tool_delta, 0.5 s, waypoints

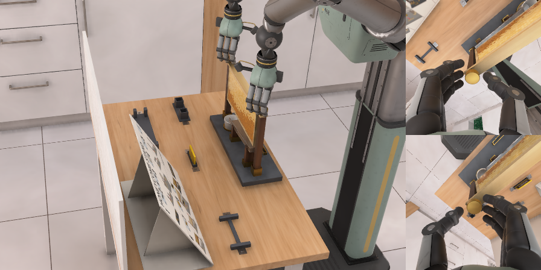R 128 976 1824, 0 100 0, -39 0 -92, 37, tips 0 -28 145, 23 26 147, 0 26 147, -23 25 147. L 212 977 1506, 0 100 0, 45 0 89, 37, tips 0 28 145, 23 -25 147, 0 -27 147, -23 -26 146. Base. Camera 1266, 2 59 81, 100 -3 0

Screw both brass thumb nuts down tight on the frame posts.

R502507500500500367499t500500500i500501500m500500500r500500500 L498492500500500367499t500500500i500500499m500500500r500499501 B500500500
